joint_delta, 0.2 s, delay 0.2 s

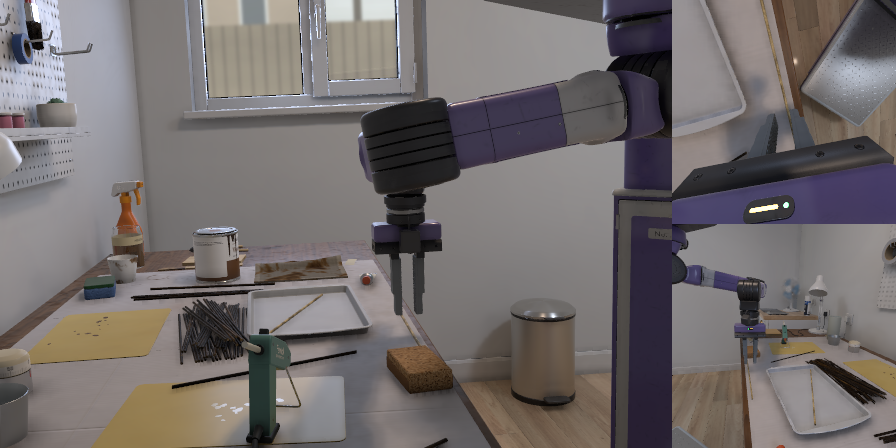R joints 22 83 98 127 -80 -87 -14, 377 -379 52, 0 0 -100, -71 71 0, 22. Torso joints 328. Camera 1323 300 369, -74 -65 -15, -66 75 -4

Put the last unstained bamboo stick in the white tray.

R545469526468539509480500
